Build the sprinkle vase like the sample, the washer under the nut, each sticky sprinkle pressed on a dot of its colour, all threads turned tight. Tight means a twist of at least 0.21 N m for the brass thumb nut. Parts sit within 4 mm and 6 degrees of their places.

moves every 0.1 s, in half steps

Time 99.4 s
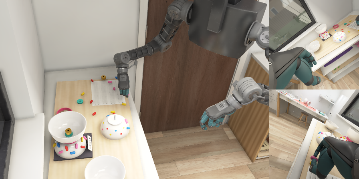C539 R500780577511599497502497400001t518534606i518557608m507544566r490542559e555738665 L590719462500600500598500520040t515481625i523426625m506426625r490460566e692706491

R438460450500546468500e459516433
R436470449502546470500r500500501
R435478446500546471500m500500501
R436484444499546470500
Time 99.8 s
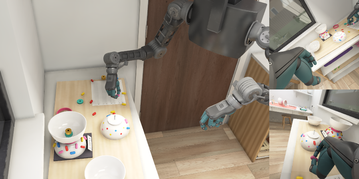C539 R485772564534593488464502407001t518534606i518557608m507544568r490541560e546741650 L590719462500600500598500520040t515481625i523426625m506426625r490460566e692706491

R438486445499546470500
R440492446500544471500
R443496446500544471500
R448502445499546470500
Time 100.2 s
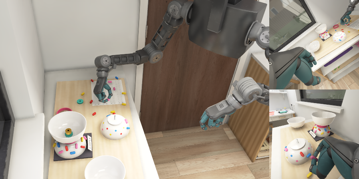C539 R473770551549583474436514424001t518534606i518557608m507544568r490541560e538740636 L590719462500600500598500520040t515481625i523426625m506426625r490460566e692706491

R454508444499546470500
R468518441500546471500
R481524443501544474500e494494462
R498526457501530481500e500498483
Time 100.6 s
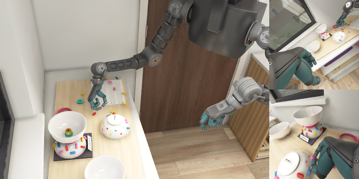C539 R467774538554572458420529448001t518534606i518557608m507544568r490541560e535738624 L590719462500600500598500520040t515481625i523426625m506426625r490460566e692706491

R506524477501514491500
R507514490499506497500
R503504495
hold
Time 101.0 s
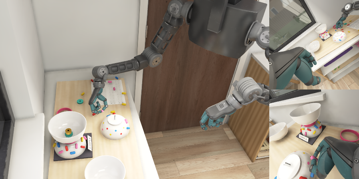C539 R468776536554571455419531451001t518534606i518557608m507544568r490541560e536739623 L590719462500600500598500520040t515481625i523426625m506426625r490460566e692706491

hold
hold
hold
R511510491498500499500e499500509
R521520483497500498500e500500514
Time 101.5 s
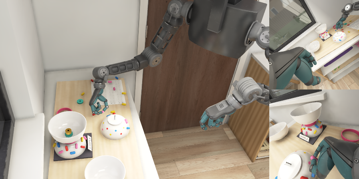C539 R470778535554571455419531451001t518534606i518557608m507544568r490541560e536739623 L590719462500600500598500520040t515481625i523426625m506426625r490460566e692706491

R524526483497500498500e504502508
R520524485
R515520489498500499500
R510514492
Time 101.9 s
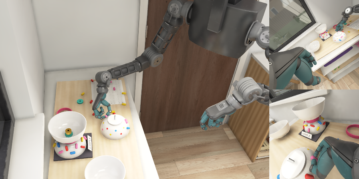C539 R474782532555569454419531450001t518534606i518557608m507544568r490541560e537739624 L590719462500600500598500520040t515481625i523426625m506426625r490460566e692706491

R506508495
R504504498t500501500
R504504498t500502500i501497499
Rt500503499i501497498m500500499r500500499
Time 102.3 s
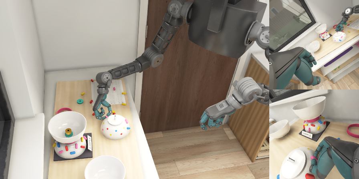C539 R474783531555569453419531450001t518534606i519556608m507544568r490541560e538739624 L590719462500600500598500520040t515481625i523426625m506426625r490460566e692706491

hold
Rm500500498
Rr500501499
Rt499504499i500496499m500500498r500501498
R499504502i500496498
Rm500501498r500501498
Rt500503499i501497499r500500499
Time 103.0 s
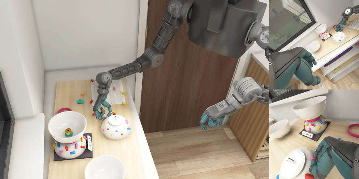C539 R475783531555569453419531450001t518534606i519556607m507544565r490543557e538739624 L590719462500600500598500520040t515481625i523426625m506426625r490460566e692706491

R498502503t500501500i500499500m500500501r500500501
Rt500499499i500501500
R497498505t499497500i499504500
R493496507t499495500i499506500
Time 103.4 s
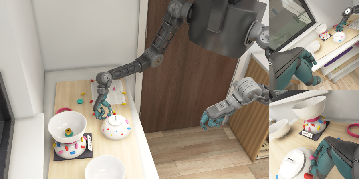C539 R475783531555569454419531450003t518532606i519557608m507544565r490543558e538739624 L590719462500600500598500520040t515481625i523426625m506426625r490460566e692706491

R490490508t498486501i498518500m500499504r500498503
R489484509t497482507i497523508m500500506r500499505
R485470511504498505500t497484508m500500506r500499505
R485456511509498511500t499490506i499511506m500500504r500499504
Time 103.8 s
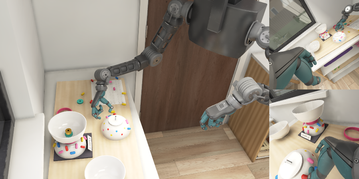C539 R471778534554572455419530450035t515513614i515582615m507544572r490541563e536739625 L590719462500600500598500520040t515481625i523426625m506426625r490460566e692706491

R497444501517498521500t498495503m500500503r500499503
R516438487524496531500
R533442477528494536500t500499500
R540450470530494538500t501500500
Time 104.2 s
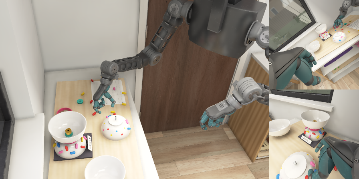C539 R475766531535589472414519452040t514509615i515584616m507544574r490540566e535739626 L590719462500600500598500520040t515481625i523426625m506426625r490460566e692706491

R543460466528494536500
R545466463528494536500
R545482466528496536500
R542498468527496535500
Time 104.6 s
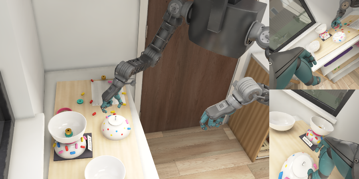C539 R483761525509599493413505452039t515510615i515584616m507544574r490540566e535738622 L590719462500600500598500520040t515481625i523426625m506426625r490460566e692706491

R529512479519496525500
R514520490511498512500
R503514499
R500506500
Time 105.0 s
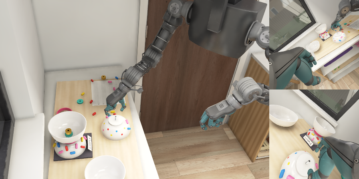C539 R486764523500600500413500451039t515510615i515584616m507544574r490540566e536738619 L590719462500600500598500520040t515481625i523426625m506426625r490460566e692706491

hold
R500500500500500500500
hold
Rt501498502i500503503m499499504
Rt501492507i502510508m498505523
Rt501485508i504513508m498528544
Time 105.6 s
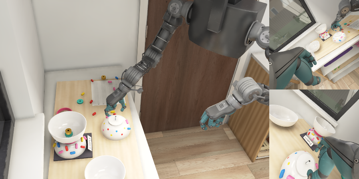C539 R486764523500600500413500451045t516506618i516590621m505543582r490540566e536738619 L590719462500600500598500520040t515481625i523426625m506426625r490460566e692706491

Rt496483505i505516504m501552543
Rt500488501i505508501m502556526
Rt500493499i502504500m500533506
Ri503501500m500516500
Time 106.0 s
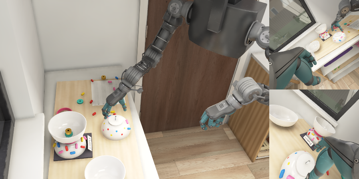C539 R486764523500600500413500451096t515489623i522605624m506600626r490540566e536738619 L590719462500600500598500520040t515481625i523426625m506426625r490460566e692706491

hold
hold
hold
R501522496500498500500t500505501i500496501m500495500
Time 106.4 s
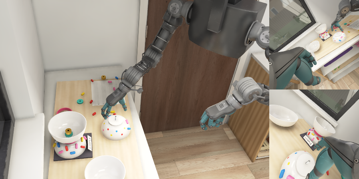C539 R486764523500600500413500451096t515488623i524606624m506606625r490540566e536738619 L590719462500600500598500520040t515481625i523426625m506426625r490460566e692706491

R503540492t500509503i500498501m500498500
R505546493500498500500t500503501i500497501m500496500
R502540497
R500532500
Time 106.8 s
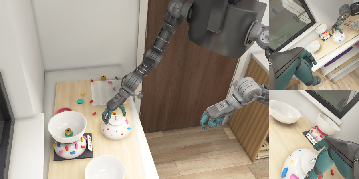C539 R486773522500600500414500449094t515493624i524602625m506602625r490540566e538739620 L590719462500600500598500520040t515481625i523426625m506426625r490460566e692706491

R502520501
R503510499
hold
hold
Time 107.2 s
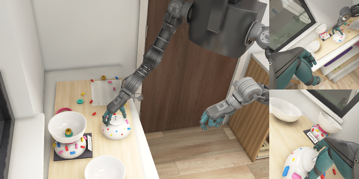C539 R487775522500600500414500449094t515492624i524602626m506601625r490540566e538739620 L590719462500600500598500520040t515481625i523426625m506426625r490460566e692706491

hold
Rt500505500i500497500m500495500
hold
Rt500505500i500497500m500495500
Rt500505500i500497500m500495500
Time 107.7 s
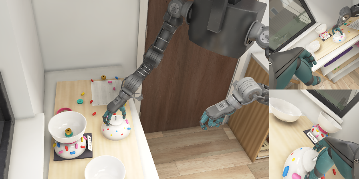C539 R487775522500600500414500449084t515498624i524598626m506596625r490540566e538739620 L590719462500600500598500520040t515481625i523426625m506426625r490460566e692706491

Rt500505500i500497500m500495500
Rt500505500i500497500m500495500
Rt500505500i500497500m500495500
Rt500499500m500495500
Rt500499500i500497499m501500500
hold
Ri500497500
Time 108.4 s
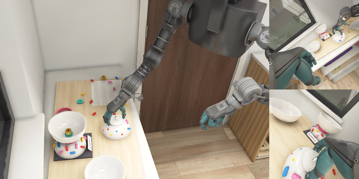C539 R487775522500600500414500449076t515500624i523591625m507591625r490540566e538739620 L590719462500600500598500520040t515481625i523426625m506426625r490460566e692706491

Ri500494500
hold
Rt500506501i500498500m500497500
R500500500t501517500i500494500m499492499r500500498
Rt501527499i499489500m499488498r500500497
Rt501528498i499487500m500488498
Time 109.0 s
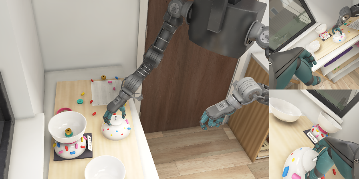C539 R487775522500600500414500449072t515502625i524589625m506590625r490540564e538739620 L590719462500600500598500520040t515481625i523426625m506426625r490460566e692706491

R498496499t501529498i499485500m500486499r500500497
R497496501500490500500r500500497
R498494499500472500500
R500494500500450500500r500500497
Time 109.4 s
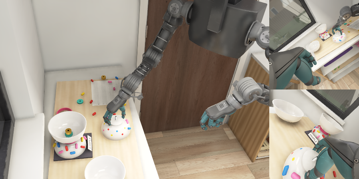C539 R486775522500600500419500442071t517503625i523589625m506589625r490540560e537739622 L590719462500600500598500520040t515481625i523426625m506426625r490460566e692706491

R501496498500428500500
R498496499499416502500t497529497m500488498r500501497
R498496499500412500500
R500496500500412500500t495528497m501488498
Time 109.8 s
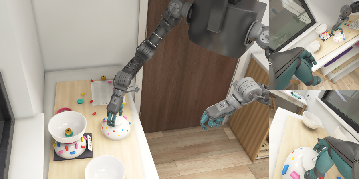C539 R486775522499600501456500410071t518503625i523589625m506589625r490541557e525733629 L590719462500600500598500520040t515481625i523426625m506426625r490460566e692706491

R500496500498412499500r500501499
R499496497498418499500
R498498499498432499500
R499498497498454499500
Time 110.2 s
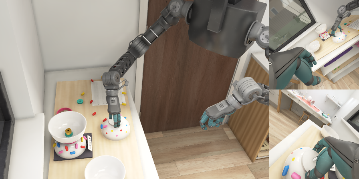C539 R486775522499600500515500401071t516503624i524589626m506589625r490542556e515726627 L590719462500600500598500520040t515481625i523426625m506426625r490460566e692706491

hold
hold
R500498500500498500500
hold
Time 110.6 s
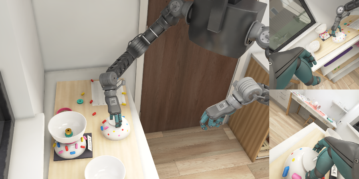C539 R486775522499600499529500404071t514503624i524589626m507589625r490542556e514725626 L590719462500600500598500520040t515481625i523426625m506426625r490460566e692706491

hold
Rt499514500i499493500m500493499
R497496501t501500500i499500500m500499500
R497494501t501498500i500502500m500502500
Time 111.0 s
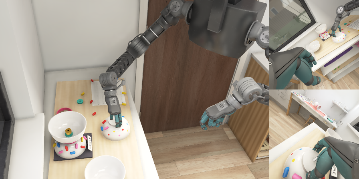C539 R486775522499600499529500404072t513502624i524589625m507590625r490542556e514725626 L590719462500600500598500520040t515481625i523426625m506426625r490460566e692706491

R497490501t501496500i500504500m500504500
R500478500t500490500i500510500m500510500r500499502
R502468501503500499500i500511500m500510500r500499505
R502456501t501495500i500506500r500498507
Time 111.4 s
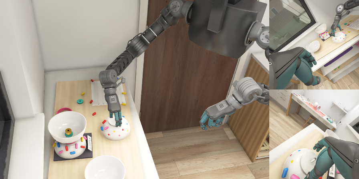C539 R486772522499600499529500404089t514494624i524598626m507598625r490541557e513724626 L590719462500600500598500520040t515481625i523426625m506426625r490460566e692706491

R500450500500500500500i500501500m500502500r500499506
R500468500r500500505
R500490500r500500503
hold
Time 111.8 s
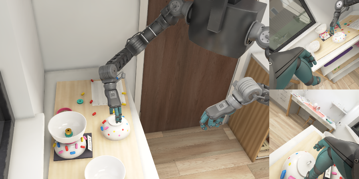C539 R486764522499600500529500404094t515492624i524601626m507602625r490540565e511722626 L590719462500600500598500520040t515481625i523426625m506426625r490460566e692706491

hold
hold
Ri499501500m499493500
Rt500499499i496502499m498471494
Rt500497499i493503499m498449472
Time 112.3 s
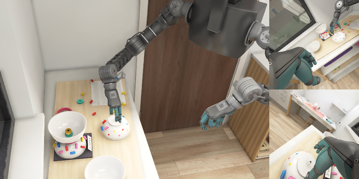C539 R486764522500600500529500404084t515492624i521601626m506581622r490540566e511722626 L590719462500600500598500520040t515481625i523426625m506426625r490460566e692706491

Rt500496499i493503499m500454457
Ri498505498m498475463
Ri498506498m501491477
Ri498502499m501498490
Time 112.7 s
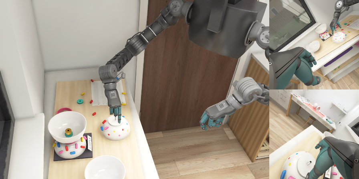C539 R486764522500600500529500404072t515488623i517606624m506544578r490540566e511722626 L590719462500600500598500520040t515481625i523426625m506426625r490460566e692706491

Rm501499495
R499496502t500505501i498494501
R501478506500496500500t500511501i499484500m500500499
R503460514500490500500t500514501i500483497
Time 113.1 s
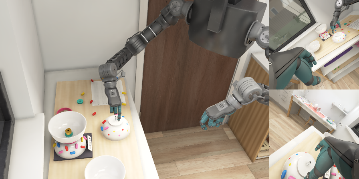C539 R487761523500600500531500405057t515496624i515593625m506544575r490540566e511722627 L590719462500600500598500520040t515481625i523426625m506426625r490460566e692706491

R503460534500474500500t500512497i500486490
R507474553500458500500t500511492i501487484
R511494566500450500500t501513483i501489487
R513514570499450497500i501491493
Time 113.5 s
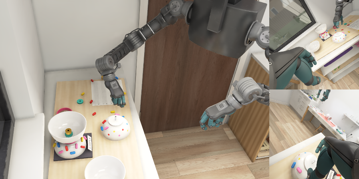C539 R488757535499600499559500419031t517513612i516576608m506544575r490540566e508719632 L590719462500600500598500520040t515481625i523426625m506426625r490460566e692706491

R512528571499450497500t500511490i500498498
R512536571501450498500t499503497i500497500
R512544571501452498500t500504499
R512550571501452498500t500501499m500500499
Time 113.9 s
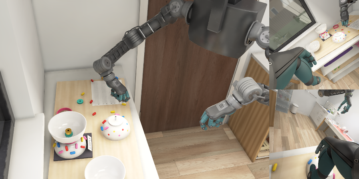C539 R490764548501600499582499442024t516519607i517572608m506544575r490540566e507718639 L590719462500600500598500520040t515481625i523426625m506426625r490460566e692706491

R513558570501450498500t501506498i501494498m500500497r500500498
R511564566500450500500t500501500i500498500m500500499r499500500
R510576560500450500500t501504499i501495498m500500499r500500498
R508582552500454500500t500499501i499503501m500500502r500500501
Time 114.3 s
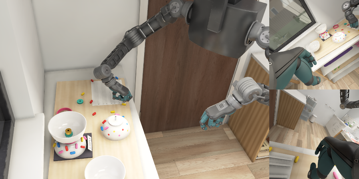C539 R493778563502600500597498476018t516523606i517568607m506544573r490540565e508719643 L590719462500600500598500520040t515481625i523426625m506426625r490460566e692706491

R506566531500470500500
R504542512500486500500
R501520503500496500500
hold
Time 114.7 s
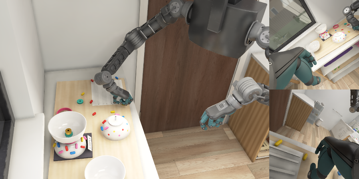C539 R494788567502600500600498491020t516522606i517571608m506544574r490540566e509720641 L590719462500600500598500520040t515481625i523426625m506426625r490460566e692706491

hold
hold
R504512515500502500500
R510524528500504500500
R511528530
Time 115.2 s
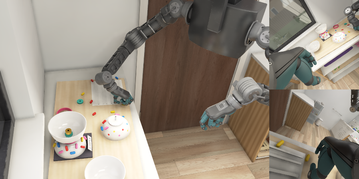C539 R494790569502600500599498490020t516522606i517571608m506544574r490540566e510721644 L590719462500600500598500520040t515481625i523426625m506426625r490460566e692706491

R508526517
R501520506
R500516500
hold
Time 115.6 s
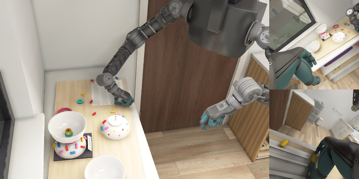C539 R496796573502600500599498489020t516522606i517571608m506544574r490540566e511721645 L590719462500600500598500520040t515481625i523426625m506426625r490460566e692706491

R500504500
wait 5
R501502503
Ri500501500
Rt501499500
hold
hold
Rt501504500i501495500
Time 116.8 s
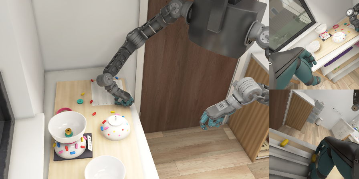C539 R496796573502600500599498489021t516522606i517572607m506544574r490540566e511722645 L590719462500600500598500520040t515481625i523426625m506426625r490460566e692706491

hold
R501500503
R502498501t500503500i500495500
R502496501t501502500
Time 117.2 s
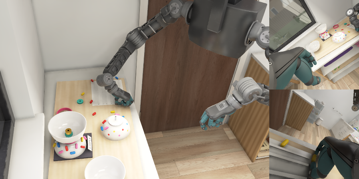C539 R496796573502600500599498489015t516525606i518567607m506544574r490540566e511722645 L590719462500600500598500520040t515481625i523426625m506426625r490460566e692706491

R500494500t501502500i500495500
R500494500t500499500i500499500
R500494500t499500499i500499499m500500498r500500498
R500492500m500500497r500500497
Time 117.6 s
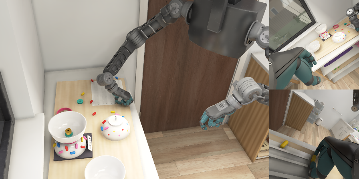C539 R496795573502600500599498489013t517526606i518564608m506544574r490540566e511721646 L590719462500600500598500520040t515481625i523426625m506426625r490460566e692706491

R500488500t500503499i500497499m500500497r500500497
Rt501503500m500500497r500501498
Rm500500497r500501498
Rt500501500
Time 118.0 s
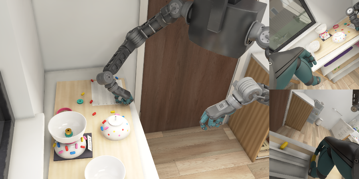C539 R496793573502600500599498489011t517528606i518564608m506544570r490541562e511721646 L590719462500600500598500520040t515481625i523426625m506426625r490460566e692706491

hold
R498494499t500502499i501497499r500500499
R501472496499500502500
R505448489497496508500
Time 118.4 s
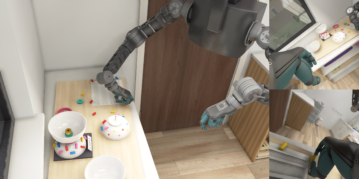C539 R496791573502600499599498489010t518528607i518564608m506544569r490541561e510720647 L590719462500600500598500520040t515481625i523426625m506426625r490460566e692706491

R517430468490488522500
R529422447482480536500
R535434432479478541500
R535454425478478543500
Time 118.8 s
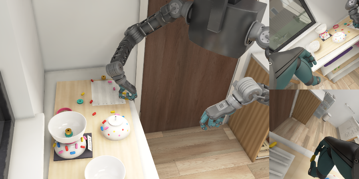C539 R500776562479597487598521500010t518528607i518564608m506544569r490541560e508717649 L590719462500600500598500520040t515481625i523426625m506426625r490460566e692706491

R532470422478476543500
R527484419478476543500
R515502415476476542500
R503516417478478539500
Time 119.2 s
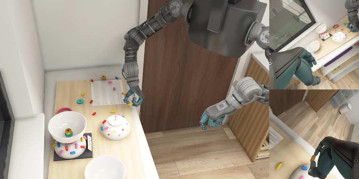C539 R504771546456584469587549510010t518528607i518564608m506544569r490541560e509720642 L590719462500600500598500520040t515481625i523426625m506426625r490460566e692706491

R492524441486486527500
R487524467493494514500
R489516488
hold
